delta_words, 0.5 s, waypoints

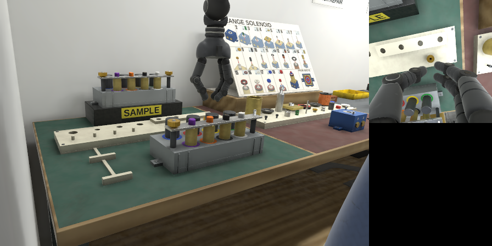R 92 151 856, 0 100 0, 96 0 30, 15, tips 0 -20 176, 15 18 178, -15 18 178. Base. Camera 268, 1 28 96, 100 -4 0

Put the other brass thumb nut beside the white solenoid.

R left 6 down 52 away 9 tipaway 0 open 16t500493500i500509500m500508500 B500500500
